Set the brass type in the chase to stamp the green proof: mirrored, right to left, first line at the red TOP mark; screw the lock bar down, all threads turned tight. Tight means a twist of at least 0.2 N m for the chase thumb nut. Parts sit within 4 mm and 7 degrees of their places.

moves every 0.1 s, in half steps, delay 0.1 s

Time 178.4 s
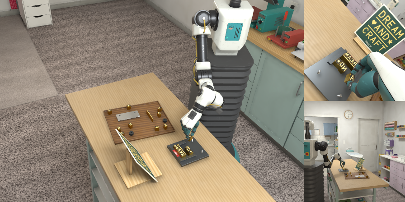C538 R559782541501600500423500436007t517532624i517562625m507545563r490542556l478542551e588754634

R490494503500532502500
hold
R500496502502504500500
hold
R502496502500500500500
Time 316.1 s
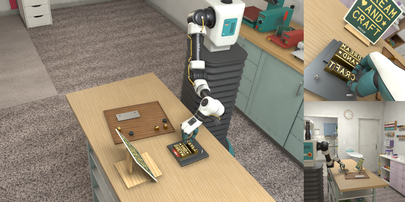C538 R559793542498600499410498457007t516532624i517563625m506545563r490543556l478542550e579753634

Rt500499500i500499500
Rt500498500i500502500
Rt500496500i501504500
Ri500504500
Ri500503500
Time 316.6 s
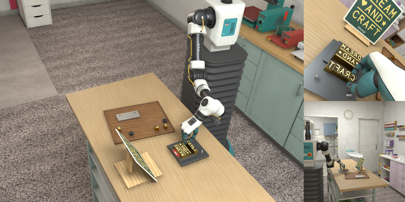C538 R559793542498600499410498457011t516528624i517565625m506545563r490543556l478542550e579753634

Ri500503500
Ri500504500
R500490502
R500482502
R500466502i500504501
R500450504i500502501
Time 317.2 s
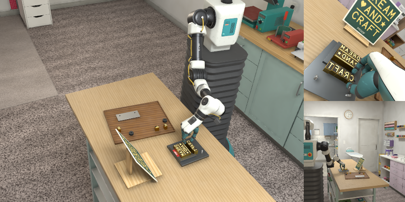C538 R559791542498600499410498457014t516527624i517569625m506545563r490543556l478542550e579753634

R500446504t500499500i500499500m500499504r500499502l500499501
R502458504t499499500i499497500m500499507r500498506l501498505
R502474502m500498508r500499505l500498504
R502486502i499499500m500500506r500497505l501498506
Rm500500504r500498504
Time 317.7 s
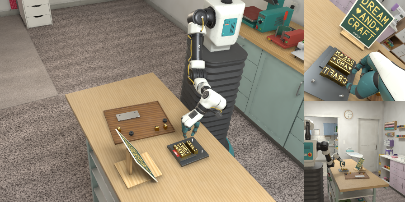C538 R559782542498600499410498457014t515527624i516568626m506543570r490541561l478540555e578752632

Rl501499504
Rm500500502r500500502
Rr500500502
hold
Rt499492501i499510500m499501505r500500502
Rt498472501i500525498m498512524r499502515l500499504
Rt500452493i502549489m497546541r497524542l499506529
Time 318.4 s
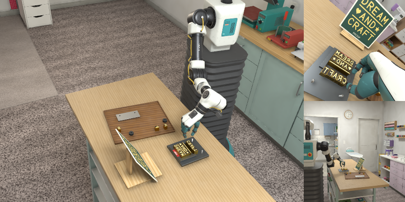C538 R559782542498600499410498457016t515525625i515569626m506543575r490539566l479539559e578752632

Rt500448483i504550483m497577530r496566546l494539546
Rt500463482i505533486m499576509r497587524l490580525
Ri504518489m501548493r500563502l490578500
Rt500492492r502529492l496548482
Ri501504497r501512493l500517485
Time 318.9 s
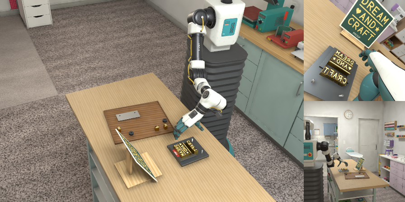C538 R559782542498600499410498457096t514467610i520626610m503626610r486619611l470607599e578752632

R504496502l501506492
R516502505l500504495
R533510510500500502500
R561524515
R586534520498500504500
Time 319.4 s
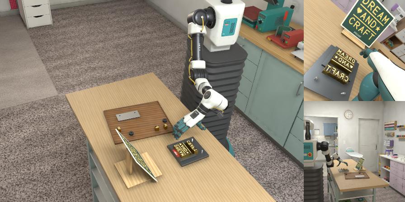C538 R562783543498600499410498457096t515464606i521630607m504630608r488631604l469625583e581752633

R600540523
R594538523498498502500
R571530517498498502500
R547524512
R521524506
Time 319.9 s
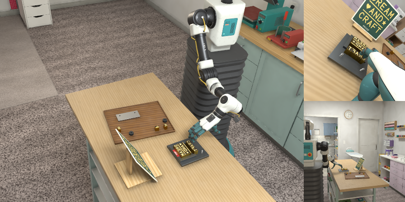C538 R583793547495600498410495456096t515464606i521630607m504630608r488631604l469625583e596754638

R506530504
R502528502
R502520502
R498510500
R494500498
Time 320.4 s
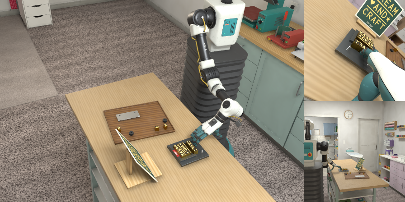C538 R586800547495600498410495456096t515464606i521630607m504630608r488631604l469625583e597754639

R486496495
R481496493
R477496492
R477496492
R483496493
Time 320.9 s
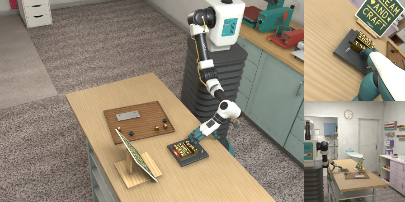C538 R582801546495600498410495456096t515464606i521630607m504630608r488631604l469625583e595754638

hold
R502498504
R513498509
R525498514m500502499
R533496518
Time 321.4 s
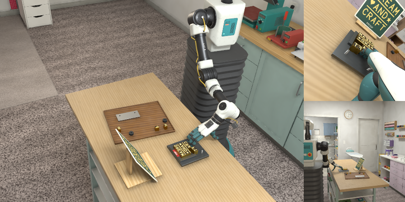C538 R581801545495600498410494457096t515464606i521630607m504630608r488631604l469625583e594754637

R527496512
R516496501
R515496485
R518496471
R518496467
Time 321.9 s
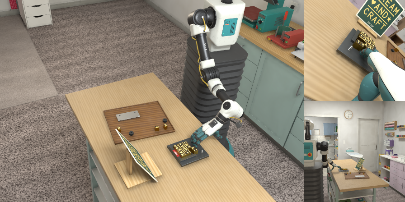C538 R587801546495600498410495456096t515464606i521630607m504631608r488631604l469625583e598753637

R514496473
R507496485
R498494496
R488496497
R481496493
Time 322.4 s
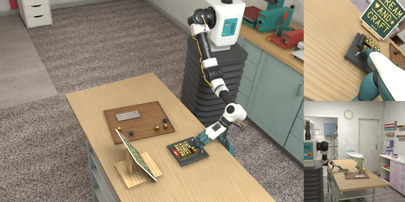C538 R589801540495600498410495457096t515464606i521630607m504631608r488631604l469625583e599747631

R477496490
R477496490
R483496493
R492496499m500499500
R498496502
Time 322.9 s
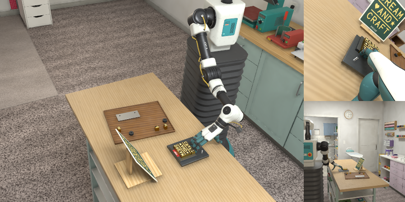C538 R584800537495600498410495457096t515464606i521629607m504630608r488631604l469625583e597746629

R506494506m500502499
R509484507
R509472507
R503458510
R495450516
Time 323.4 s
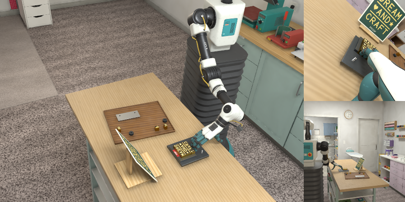C538 R585798538495600498410495457096t515464606i521630607m504631608r488631604l469625583e597747630

R476452534
R459460547
R457472545
R466478533
R485488517
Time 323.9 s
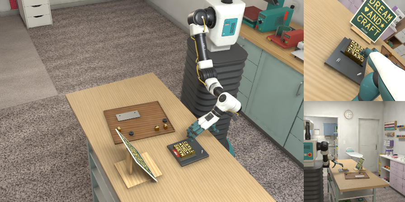C538 R578788546495600497410495456096t515464606i521630607m504631608r488631604l469625583e592754637

R499494508
hold
hold
R500496502
hold
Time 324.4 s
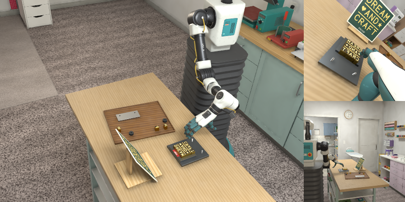C538 R576787548495600498410495456096t515464606i521630607m504631608r488631604l469625583e591755639

hold
R500496502
hold
R500496502
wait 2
R490496501500494500500t501504505i500495504m500495505r500495504l501496505
R474494498500484498500
R447494494500468496500t500504504i500495504m500495504r500496504
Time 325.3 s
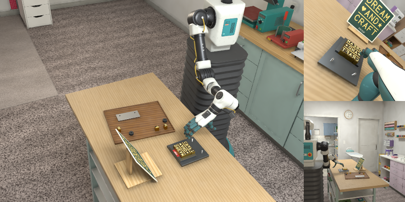C538 R575787548495600498411495455096t515465607i521629608m504630609r488630605l469625584e590755639

R427492491498456496500t500503502i500496503m500496503r500496504l501497504
R417490490498448496500t500503502i500497503m500497502
R421488490500450494500
R441490492500462496500t500502502i500499501m500498501
R466492497500476498500t499500500m500499500
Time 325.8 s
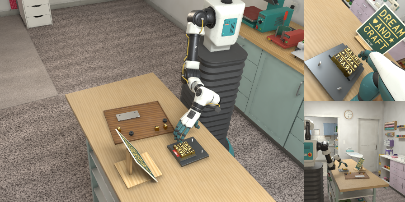C538 R558786545500600497433498426096t515470612i521622613m504623614r488623611l471618591e568758643

R486494501500488498500t500503502i500497502m500498501
Rt500509505i500494503m500497501
Rt501500500i501500500m500501500
Rt500497498i500503498
hold
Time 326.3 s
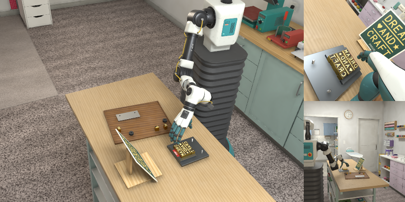C538 R553785544502600497442499418096t515476616i521618616m504621615r488623611l471618591e560757644

B500500497
B501500488
B502501475
B504502461
B505502450
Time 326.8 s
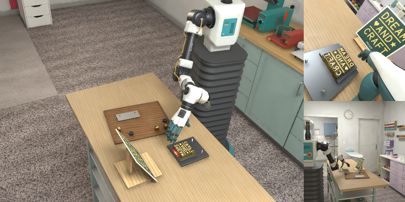C538 R547785546502600497439499421096t515471613i521622613m504623615r488623611l471618591e559757646

B506502439
B506502432
B507503426
B507503423
B507503422
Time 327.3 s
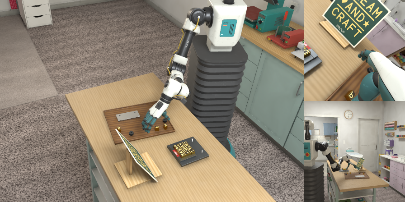C538 R517785564502600497423499436096t515471613i521622613m504623615r488623611l471618591e550757658

B506502426
B506502430
B506502438
B505502448
R502496500 B504502459
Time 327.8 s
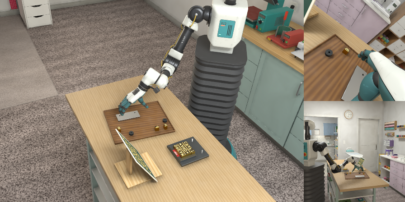C538 R487785593501600496409499459096t515471613i521622613m504623615r488623611l471618591e544757675

B503501471
B501500485
hold
hold
hold
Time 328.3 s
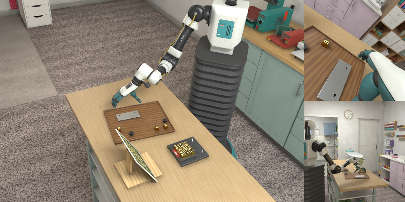C538 R478785605500600496405499468096t515471613i521622613m504623615r488623611l471618591e542757681

hold
R506506494
R507518485
R508532477
R508540473
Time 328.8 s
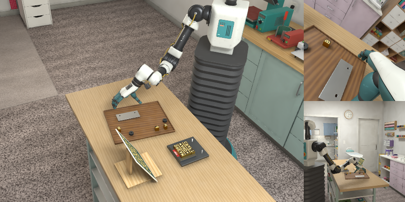C538 R479787603500600496405499467096t515471613i521622613m504623615r488623611l471618591e544757680

R508540479
R505534488
R504530498
R504530502
R502524502
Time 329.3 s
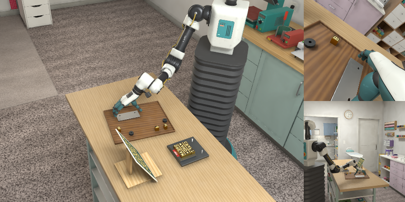C538 R480797599500600497405499467096t515471613i521622613m504623615r488623611l471618591e547758676

R502514500
R502504500
hold
R502496502
Rt500503502i500496504m500495504r500495503l501497503
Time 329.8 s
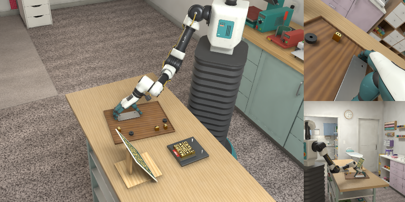C538 R480801599500600496405499467096t515471613i521622613m504623615r488623611l471618591e548758676

hold
Rt500503502i500496503m500496503r500496503
Rt500503502
Ri500495502m500497500r500494504l500495504
Rt500509504i500491504m500495501
Rt500515506i500488505m500493502r500497501
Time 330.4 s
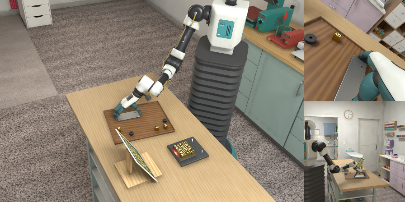C538 R480801599500600496405499467096t515475616i521619617m504620617r488618615l472614595e548758676

Rt500513506i500491504m500495502r500498501
Rt500512505i500491504l500498502
R502502502t500509504i500492504r500499501
R502506502t499506502i500493503m500497502r500498501
R502510502t499503501i500494503
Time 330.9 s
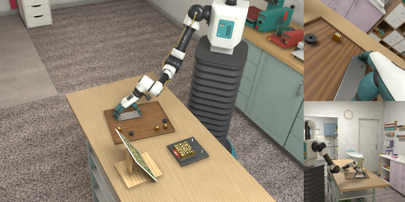C538 R480801599500600496405499467096t516476617i521617618m504618618r488618616l472609599e548758676

R502512502t499501499i500495502m500498501
Rt499510503i500489504m500495502r500496501
Rt499524507i500481506m500490503r500494502
Rt501540509i500474508m500486504r500493503
Rr501494502
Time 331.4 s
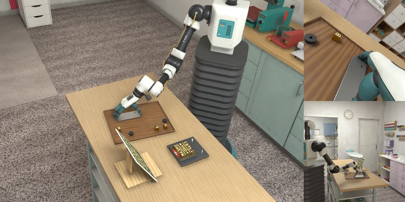C538 R480801599499600496406498467096t516477617i521617618m504618618r488617616l472608599e548758676

Rt500542508i499473508m500485504l500498501
R504512502502500498500r501494502
Rr500494502
R504510502
R504508502
R504504502t499540508i500474507r501495502
R504502502
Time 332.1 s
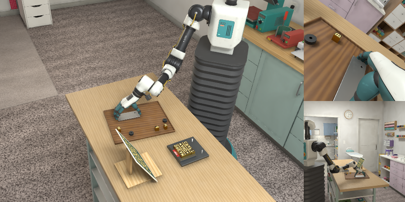C538 R480801599499600496406498467096t516477617i521616618m504617619r487617616l472606600e548758676

R504500502t499539508i500475507m501487504
hold
Rt499537508i500476507
Rt499536508
Rt499535508i499477507m500487503
Rt499534508
hold
R504500502
R504498502t499533508i500478507m500488503
R504494502
R502488502
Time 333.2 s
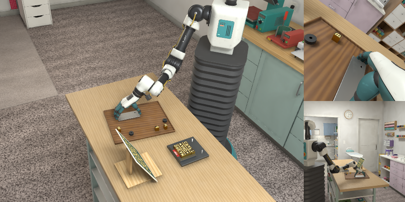C538 R480800599499600496406498467096t515477617i521616618m504617619r488617616l472606600e548758676

R502484500t499532508r500495502
R502484500t499531507i499479506
R502486500i499480506m500489502
Rt499530507
hold
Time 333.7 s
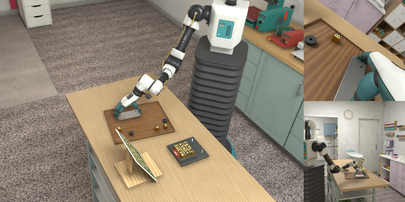C538 R480799599500600497406499467096t515477617i521616619m504617620r488617616l472606600e548758676

hold
R502486502
R502476502
R502458502
R502446500
R504438500500502500500
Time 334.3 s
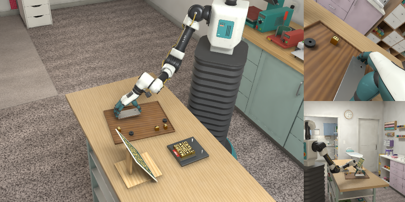C538 R480795599500600497406499467096t516477617i521616618m504617620r488617616l472606600e547758676

R512440497500508500500
R527452490500522500500
R545470483500536500500
R560488475500550500500
R570500471500560500500
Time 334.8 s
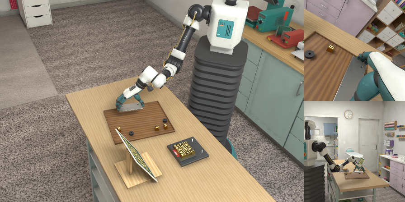C538 R484783597500600496402499481096t516477617i521616618m504617620r488617616l472606600e550756670

R576506466502566500500
R578506466502568500500
R572504468500564500500
R566506475500556500500
R549502482500542500500
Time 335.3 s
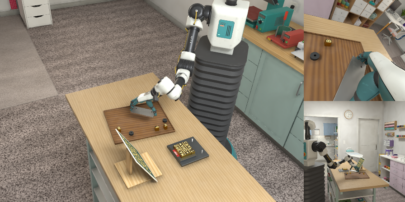C538 R503785589498600497407499537096t516477617i521616618m504617620r488617616l472606600e565749651

R533500487500528500500
R516496495500514500500t498528507i500480506m501489502r500494502
hold
hold
hold
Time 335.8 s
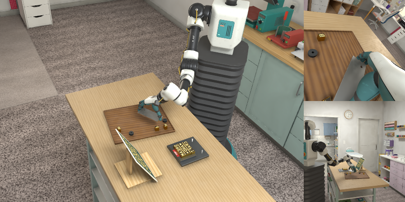C538 R510786586497600498418499557096t516477617i521616618m504617620r488617616l472606600e568744644

B500502499
Rt498529507 B502506497
B504513493
B506520490
B509527487
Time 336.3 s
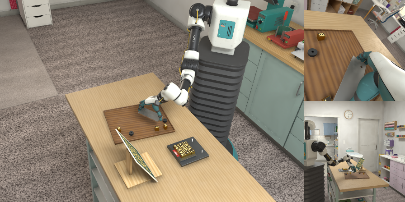C538 R511786585497600498419499558096t515477617i521616618m504617620r488617616l472606600e569744643

B511533483
B513539480
B515544478
B516549475
B518554473
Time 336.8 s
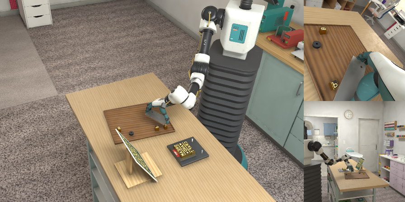C538 R521786580497600498423499564096t515477617i521616618m504617620r488617616l472606600e582743635

R502496502 B520559470
B521563469
B522566467
B523568466
B524569465
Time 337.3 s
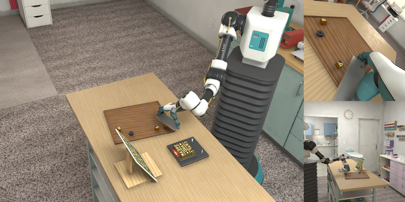C538 R536786571497600498431499572096t515477617i521616618m504617620r488617616l472606600e602744619

B524570465
B524570465
B523569465
B523568465
B523566466
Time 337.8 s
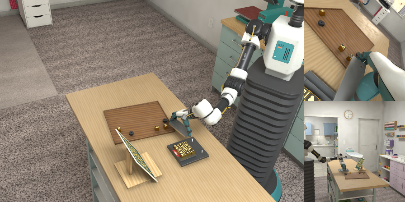C538 R551786559496600499441499581096t515477617i521616618m504617620r488617616l472606600e623744598

B522563469
B520561470
B519557471
B517552474
B516548476
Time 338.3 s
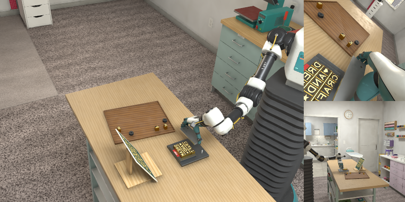C538 R563786547496600499450499587096t515477617i521616618m504617620r488617616l472606600e639744577

B514542479
B512536482
B509529485
B507523488
B505516492
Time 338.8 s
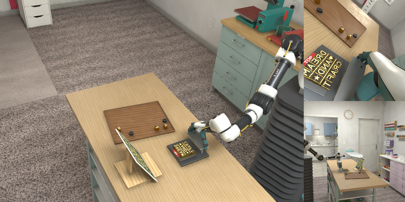C538 R570786538496600500457499590096t515477617i521616618m504617620r488617616l472606600e649744563

B503509496
hold
hold
hold
hold
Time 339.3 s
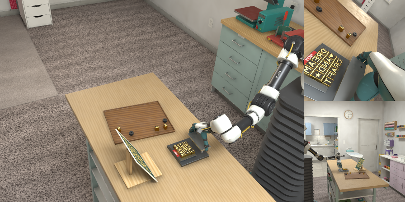C538 R571786538496600500457499590096t515477617i521616618m504617620r488617616l472606600e651744560

hold
hold
Rt497528507i500479506r500493503
hold
hold
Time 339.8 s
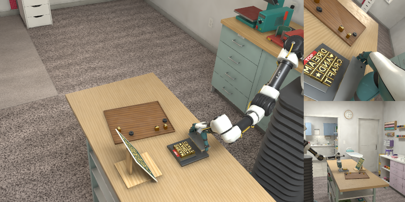C538 R571786537496600500457499590096t515477617i521616618m504617620r488616616l472606600e651744559

R500490500
R498488500t498530507r500492503
R492492501
R488502503
hold
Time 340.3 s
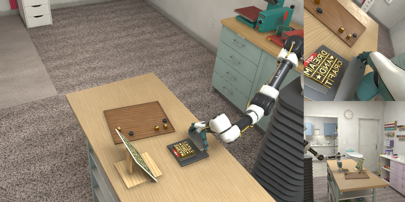C538 R570786537496600500457499590096t515477617i521616618m504616620r488616616l472606600e650743559

hold
hold
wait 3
R502496498
hold
R504496498
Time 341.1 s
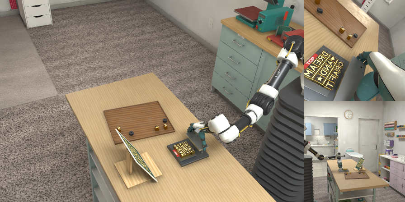C538 R569786538496600500457499591096t515477617i521616618m504616620r488616616l472606600e649742559

hold
hold
hold
R502504500500498502500
R500512500500498504500
R500516500498500504500
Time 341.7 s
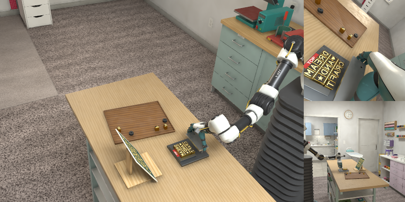C538 R569787537496600500457499590096t515477617i521616618m504616620r488616616l472606600e649742559

R502512500
R502510500
R502508500
hold
hold
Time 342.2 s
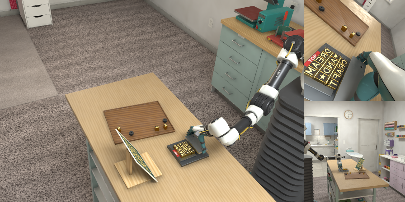C538 R568791537494600499457499590096t515477617i521616618m504616620r488616616l472606600e649743560

hold
hold
R504498502
Rt499530507i500478506m500489502
R502498500
R502500500
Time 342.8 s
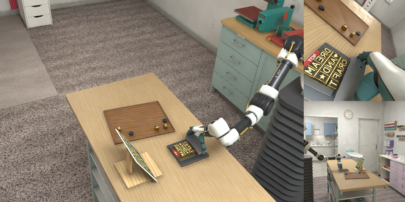C538 R568792537494600499457499590096t515477617i521616618m504616620r488616616l472606600e649743560

R502502500
R504502500
R504502500
Rt498531508i499477507
hold
